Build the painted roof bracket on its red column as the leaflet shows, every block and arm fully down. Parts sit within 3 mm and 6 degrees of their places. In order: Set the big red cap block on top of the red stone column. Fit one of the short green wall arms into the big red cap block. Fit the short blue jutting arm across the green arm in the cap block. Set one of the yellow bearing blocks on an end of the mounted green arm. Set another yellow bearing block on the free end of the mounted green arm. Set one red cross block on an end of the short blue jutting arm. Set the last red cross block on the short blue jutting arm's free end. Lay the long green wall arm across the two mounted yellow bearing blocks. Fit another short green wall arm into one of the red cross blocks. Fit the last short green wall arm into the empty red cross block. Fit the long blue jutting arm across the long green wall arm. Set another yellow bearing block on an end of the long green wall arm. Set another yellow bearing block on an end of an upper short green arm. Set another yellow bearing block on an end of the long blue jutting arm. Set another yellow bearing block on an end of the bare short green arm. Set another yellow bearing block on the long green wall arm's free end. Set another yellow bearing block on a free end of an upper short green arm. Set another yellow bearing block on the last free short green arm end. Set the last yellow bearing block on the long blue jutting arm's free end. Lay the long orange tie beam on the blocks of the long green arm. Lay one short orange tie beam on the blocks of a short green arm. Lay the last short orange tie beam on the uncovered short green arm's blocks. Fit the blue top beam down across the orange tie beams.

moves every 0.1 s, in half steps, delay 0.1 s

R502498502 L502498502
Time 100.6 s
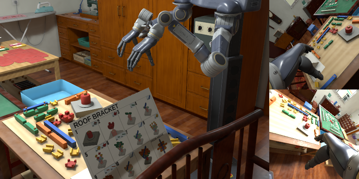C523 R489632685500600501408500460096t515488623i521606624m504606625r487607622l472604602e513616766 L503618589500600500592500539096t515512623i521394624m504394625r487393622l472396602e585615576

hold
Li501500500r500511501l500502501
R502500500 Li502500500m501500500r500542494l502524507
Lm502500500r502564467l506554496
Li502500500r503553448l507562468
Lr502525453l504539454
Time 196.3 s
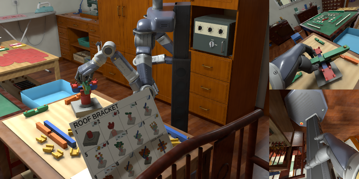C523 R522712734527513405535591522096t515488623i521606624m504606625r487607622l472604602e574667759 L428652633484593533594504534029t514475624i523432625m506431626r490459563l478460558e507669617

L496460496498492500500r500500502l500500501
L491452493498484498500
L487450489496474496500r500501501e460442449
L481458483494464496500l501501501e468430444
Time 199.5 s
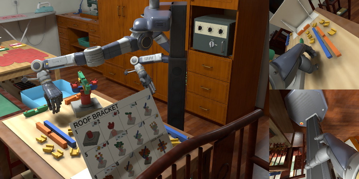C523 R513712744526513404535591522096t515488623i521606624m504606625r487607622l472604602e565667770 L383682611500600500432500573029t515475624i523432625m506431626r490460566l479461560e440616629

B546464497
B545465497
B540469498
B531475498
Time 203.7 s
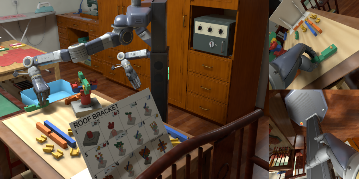C523 R492712768525513404535591522096t515488623i521606624m504606625r487607622l472604602e544667793 L364684642500600500446500584014t516467624i523437625m507438625r490460560l479460554e423616648

L532412560500548500500r500499497l500500498e531438460
L537408572500558500500e532406470
L544408581500566500500e533392480
L550412589500572498500m499513495r499499499l500499499e535434480
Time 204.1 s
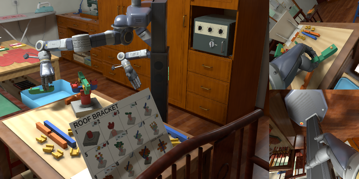C523 R492712768525513404535591522096t515488623i521606624m504606625r487607622l472604602e544667793 L371665657499600500485500599014t516467624i524438625m507438625r491459557l479460552e430597641

L550420593500576498500e532484476
L548430593502576500500e527502478
L548446591502576500500r500498499l500499499e517500489
L548464593500576500500e509508491
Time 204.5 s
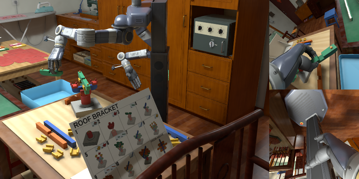C523 R492712768525513404535591522096t515488623i521606624m504606625r487607622l472604602e544667793 L381651674499600500534500594014t516467624i524438625m507438625r490459557l478459551e435595637

L548478593500576500500e504508498
L548490593502576498500e502504500
L548496593502576498500e500502500
L548498593502576500500e496506502
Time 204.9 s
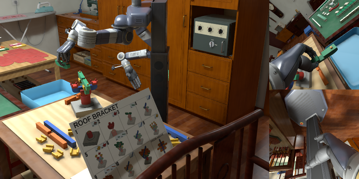C523 R492712768525513404535591522096t515488623i521606624m504606625r487607622l472604602e544667793 L392647697500600500584500554014t516467624i524438625m507438625r490457556l478458551e436596636

L548500593502576500500e492510505
L548500593502576500500e488512507
L546498589502574500500e487514509
L544498585502570500500e483516511
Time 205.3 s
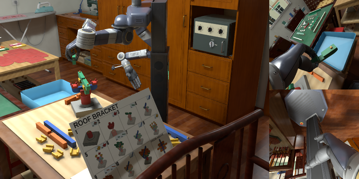C523 R492712768525513404535591522096t515488623i521606624m504606625r487607622l472604602e544667793 L403647716500600499600500500014t516467624i524438625m507438625r490457556l478458551e433597638

L539500576502562500500
L535498566502552500500
L528498554502544500500
L523500543500534500500
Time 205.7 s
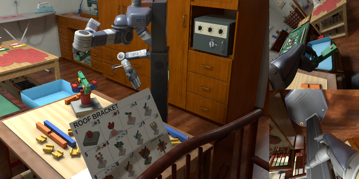C523 R492712768525513404535591522096t515488623i521606624m504606625r487607622l472604602e544667793 L410647731499600500592500460014t516467624i524438625m507438625r490457556l478458551e429601641

L518498531500524500500
L511498519502516498500
L507498512502510500500e500502500
Le502492500
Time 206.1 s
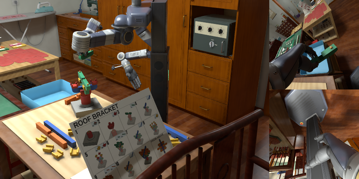C523 R492712768525513404535591522096t515488623i521606624m504606625r487607622l472604602e544667793 L412647736500600500585500448014t516467624i524438625m507438625r490457556l478458551e427602643

hold
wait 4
L502500500
hold
L504500500
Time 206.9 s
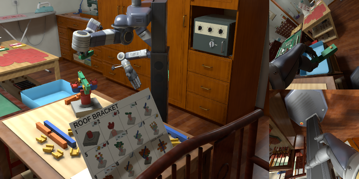C523 R492712768525513404535591522096t515488623i521606624m504606625r487607622l472604602e544667793 L412647736499600500585500447014t516467624i524438625m507438625r490457556l478458551e427601643

hold
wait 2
B500500505
B500501514
B499502525
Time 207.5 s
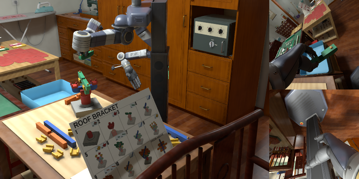C523 R492712768526513404535591522096t515488623i521606624m504606625r487607622l472604602e544667793 L413647735500600500586500448014t516467624i524438625m507438625r490457556l478458551e428601642

Lt502478492m499514494 B499503535
B499503544
B499503552
B499504559
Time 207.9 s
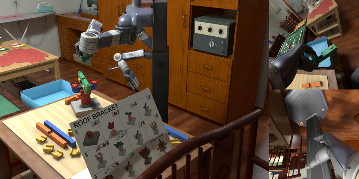C523 R489712765537513408532591526096t515488623i521606624m504606625r487607622l472604602e539667795 L415647722499600500591500459014t516468624i524438625m507439625r490457556l478458551e438601634

B499504565
B499505571
B498505575
B498505578
